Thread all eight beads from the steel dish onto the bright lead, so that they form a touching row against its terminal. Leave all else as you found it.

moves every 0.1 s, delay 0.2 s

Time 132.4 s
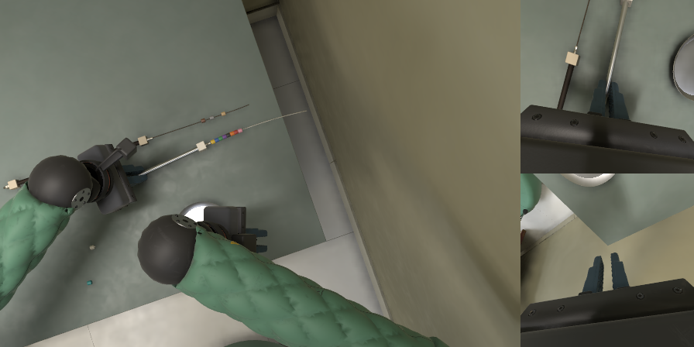C586 R502701233553585499501500600014e582641169 L443730263531594514542500409007e364652148

hold
L500498499
hold
hold
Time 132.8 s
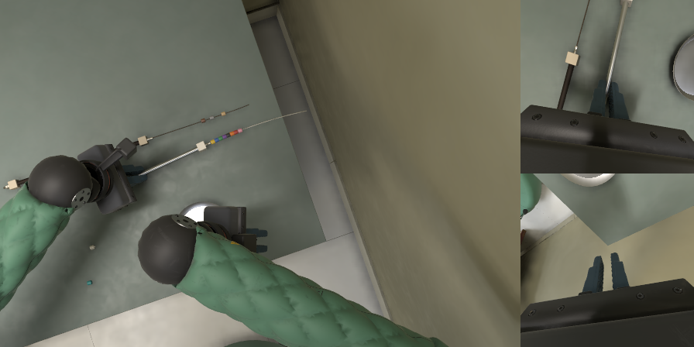C586 R502702233553585499501500600014e582641169 L443730263531594514542500409007e364652148

L501498499
L501498499500500500519
hold
hold
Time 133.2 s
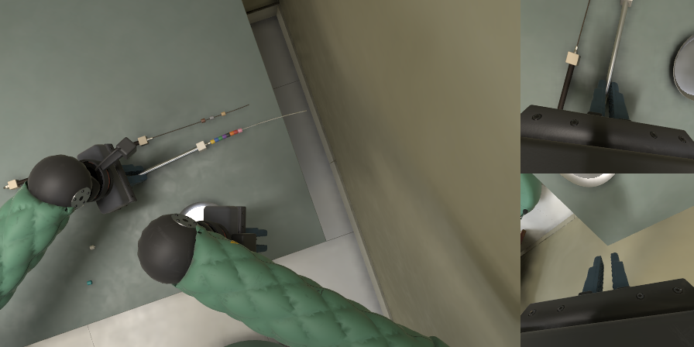C586 R502701233553585499501500600014e582641169 L443730263531594514542500409007e364652148

hold
L500498499500500500514
L500484499
L500464499
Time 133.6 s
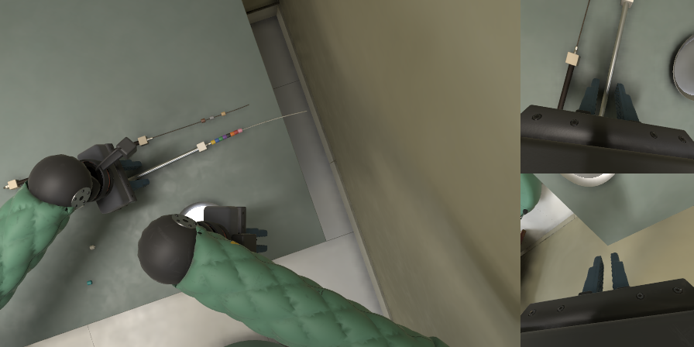C586 R502701233553585499501500600014e582642169 L444730263531594514542500409037e364652148

L500448499
L501445498
L501458499
L501481499
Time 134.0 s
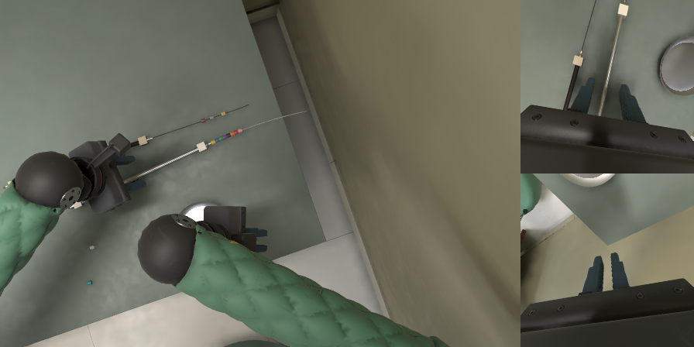C586 R502701233553585499501500600014e582641169 L443719263531594514542500409040e360648149

hold
L501499499
hold
hold
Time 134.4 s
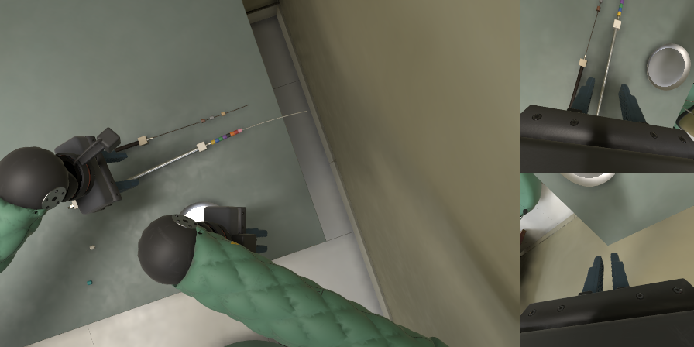C586 R502702233553585499501500600014e582642169 L443709263531594514542500409040e357644150

hold
L501498498
L501498498
hold
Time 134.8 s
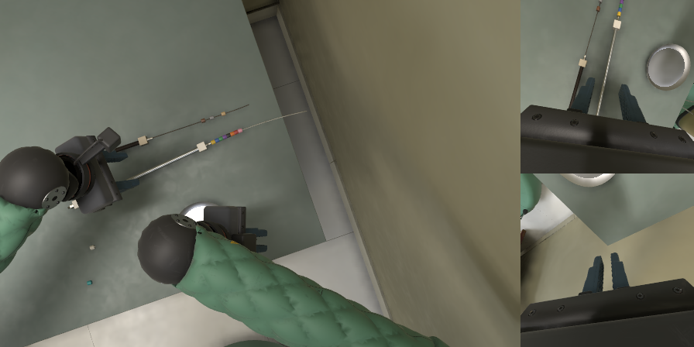C586 R502701233553585499501500600014e582642169 L443709263531594514542500409040e357644150

hold
hold
hold
hold
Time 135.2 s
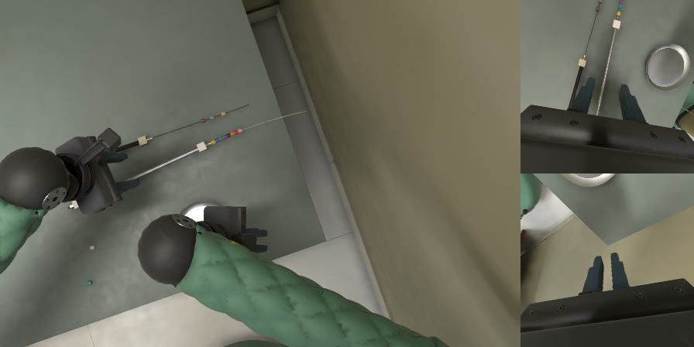C586 R502701233553585499501500600014e582642169 L444709263531594514542500409040e357644150

hold
hold
hold
hold
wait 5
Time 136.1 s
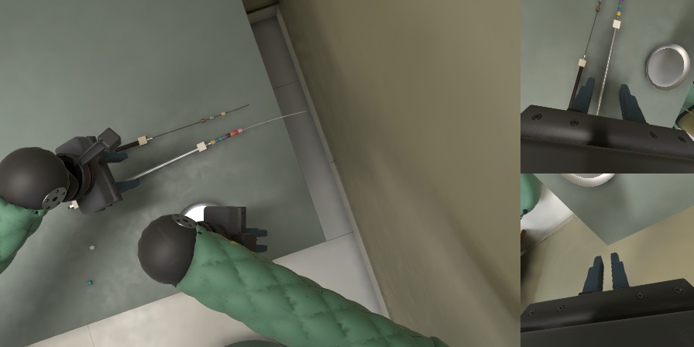C586 R502701233553585499501500600014e582642169 L444709263531594514542500409040e357644150

hold
hold
hold
hold
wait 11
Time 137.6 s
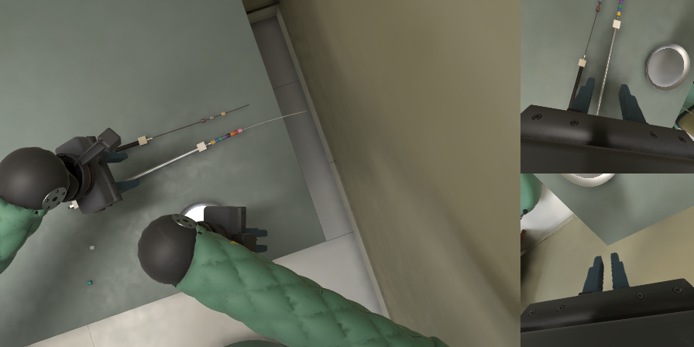C586 R502701233553585499501500600014e582642169 L444709263531594514542500409040e357644150

hold
hold
hold
hold
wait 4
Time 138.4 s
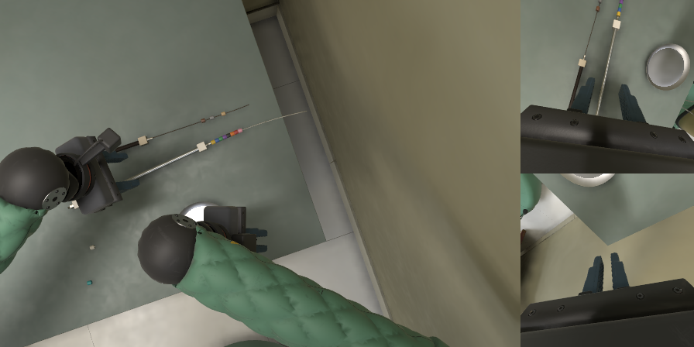C586 R502701233553585499501500600014e582642169 L444709263531594514542500409040e357644150

hold
hold
hold
hold
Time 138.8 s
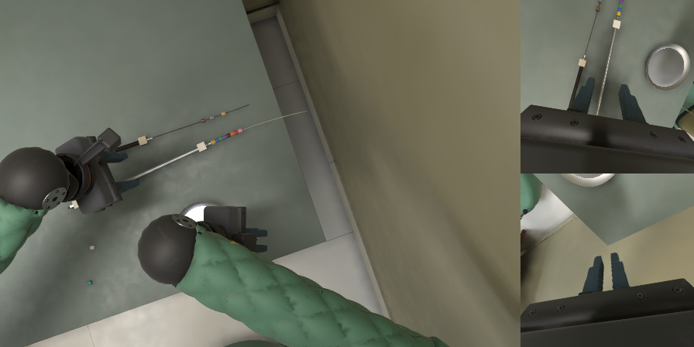C586 R502701233553585499501500600014e582642169 L444709263531594514542500409040e357644150

hold
hold
hold
hold
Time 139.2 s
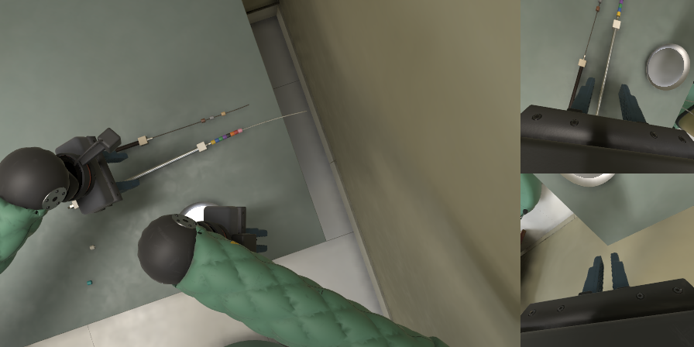C586 R502701233553585499501500600014e582642169 L444709263531594514542500409040e357644150

hold
hold
hold
hold
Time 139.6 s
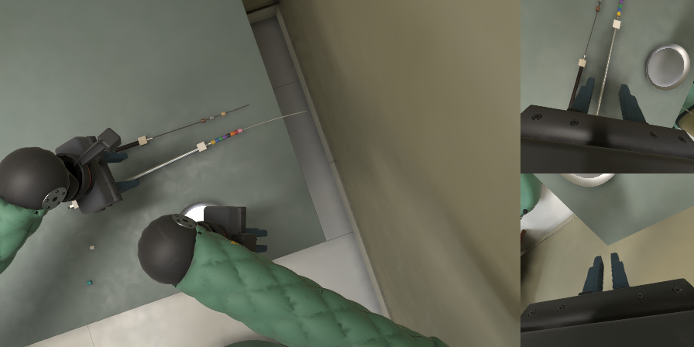C586 R502701233553585499501500600014e582642169 L444709263531594514542500409040e357644150

hold
hold
hold
hold
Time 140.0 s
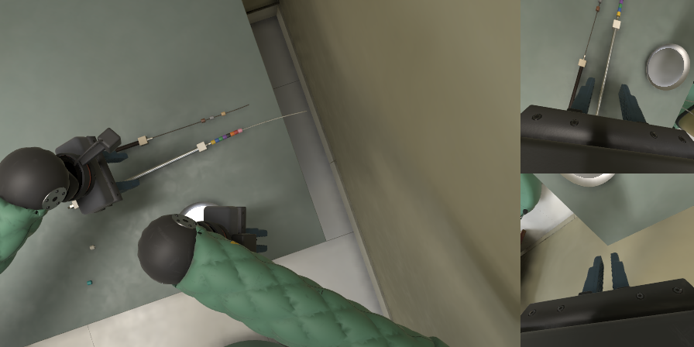C586 R502701233553585499501500600014e582642169 L444709263531594514542500409040e357644150

hold
hold
hold
hold
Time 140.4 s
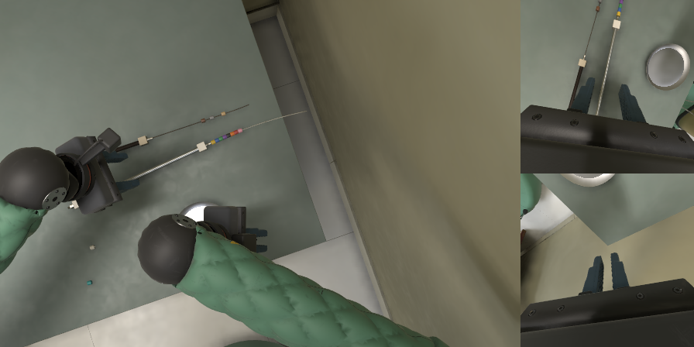C586 R502701233553585499501500600014e582642169 L444709263531594514542500409040e357644150

hold
hold
hold
hold
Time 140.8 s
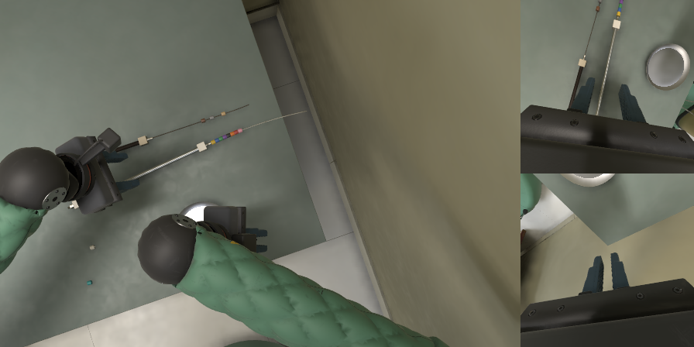C586 R502701233553585499501500600014e582642169 L444709263531594514542500409040e357644150

hold
hold
hold
hold
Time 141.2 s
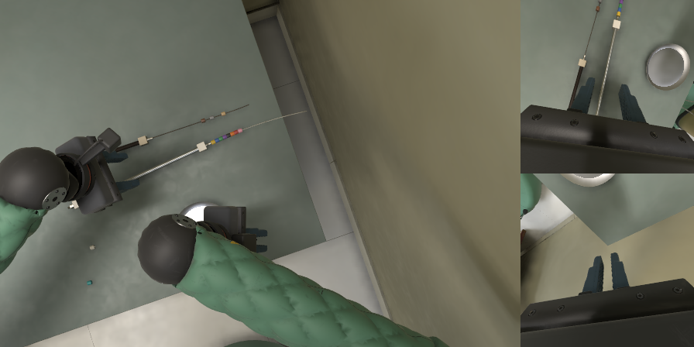C586 R502701233553585499501500600014e582642169 L444709263531594514542500409040e357644150

hold
hold
hold
hold
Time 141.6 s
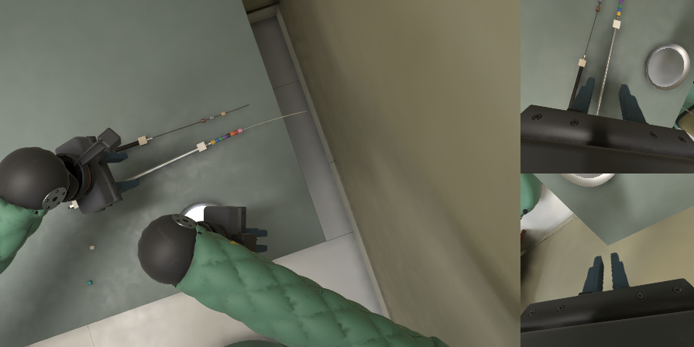C586 R502701233553585499501500600014e582642169 L444709263531594514542500409040e357644150

done
